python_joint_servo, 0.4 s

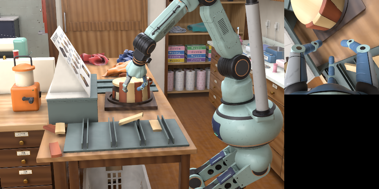R joints -23 12 108 -43 57 -64, 449 54 145, 22 -46 -86, -34 79 -51, 57, tips 0 -36 147, 32 18 147, -32 18 147. Torso joints 180. Base. Camera 464 1737 633, -4 -95 -30, -100 4 0
arm.servo_j([-0.403, 0.209, 1.891, -0.758, 0.988, -1.119])
arm.gripper.move(0.057)
arm.move_thumb(0.000, -0.036, 0.147)
arm.move_index(0.032, 0.018, 0.147)
arm.move_middle(-0.032, 0.018, 0.147)
torso.move(0.180)
base.move(0.000, 0.000, 0.000)

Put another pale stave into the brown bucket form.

arm.servo_j([-0.684, 0.218, 2.182, -1.387, 0.969, -0.739])
arm.gripper.move(0.056)
arm.move_thumb(0.000, -0.037, 0.147)
